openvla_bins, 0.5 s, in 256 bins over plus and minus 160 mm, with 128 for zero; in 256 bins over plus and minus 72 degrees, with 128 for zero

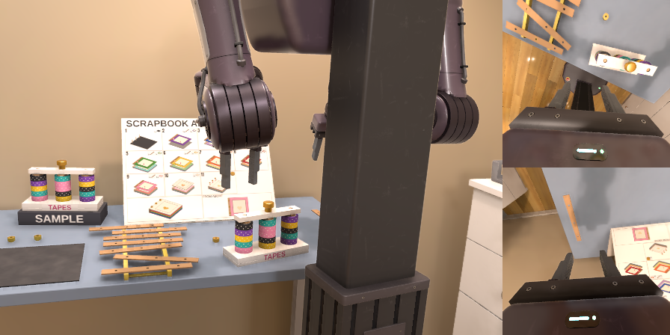R 204 -34 1333, -14 78 61, -97 2 -24, 51. L -25 28 1041, -3 97 23, 80 -11 59, 60. Base. Camera 472, 4 -97 -23

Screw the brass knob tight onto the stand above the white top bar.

128 128 128 128 128 128 117 127 128 126 128 128 128 138 128 128 128
